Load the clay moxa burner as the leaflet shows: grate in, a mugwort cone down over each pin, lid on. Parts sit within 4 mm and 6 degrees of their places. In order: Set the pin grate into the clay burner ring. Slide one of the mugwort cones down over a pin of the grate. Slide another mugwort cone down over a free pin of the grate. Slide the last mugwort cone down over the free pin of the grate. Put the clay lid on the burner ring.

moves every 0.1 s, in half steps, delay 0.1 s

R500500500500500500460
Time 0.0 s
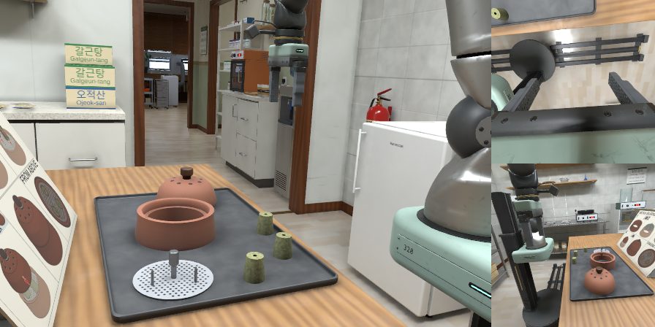C513 R522519489500600500463500593110e576426424

R493504485500500500460
R486510463500500500460
R475518437500500500465
R467524418
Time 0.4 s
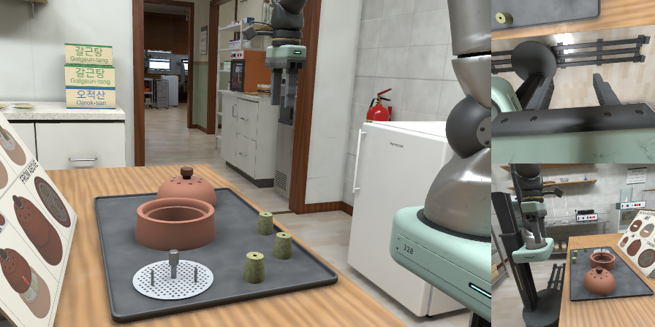C513 R520520483500600500463500593046e577426423

R461528406
R459528402500498500500
R460528404
R460528404
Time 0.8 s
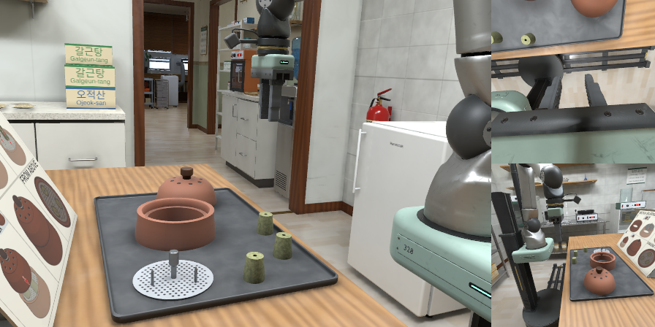C513 R512526462500600500462500593036e579425419

R460528404
R460530404
R459530402
R460530404
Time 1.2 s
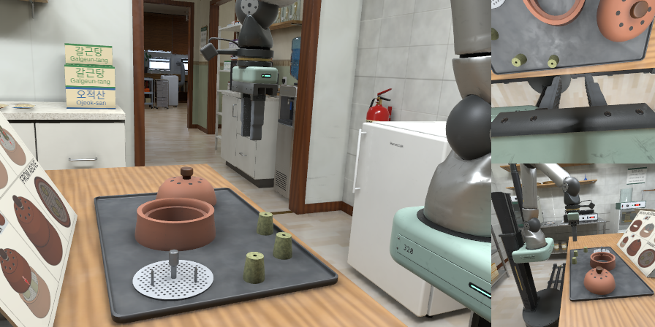C513 R503533441500600500462500593036e576426416

R460532404
R460530404498498501500
R460530404
R460532404
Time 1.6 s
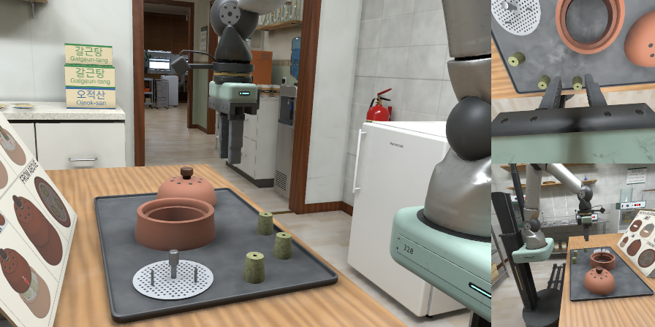C513 R494540419500600500461500592036e568428411

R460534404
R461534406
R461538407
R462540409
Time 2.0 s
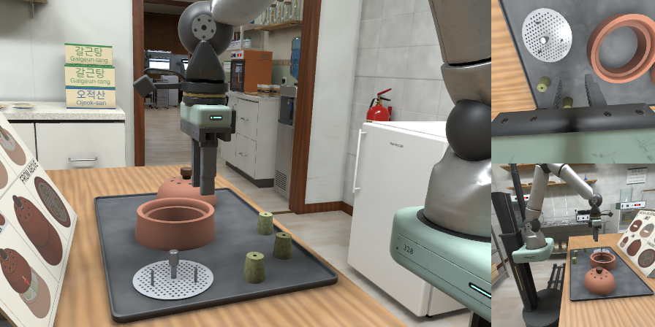C513 R485547398500600500461500592036e557432404

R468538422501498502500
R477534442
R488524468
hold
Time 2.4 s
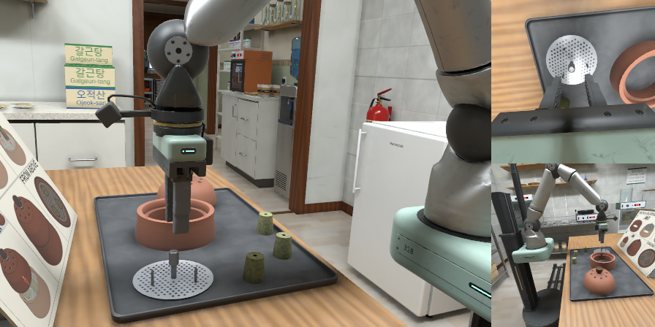C513 R479556383500600500461500592036e548438396

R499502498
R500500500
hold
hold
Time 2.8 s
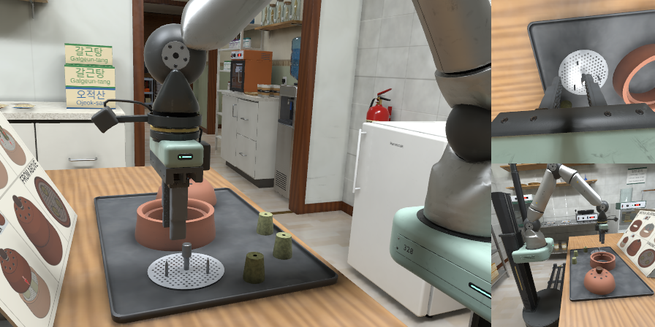C513 R478556382500600500461500592036e547439395

R503502510
R511506522
R516510529
R514512529
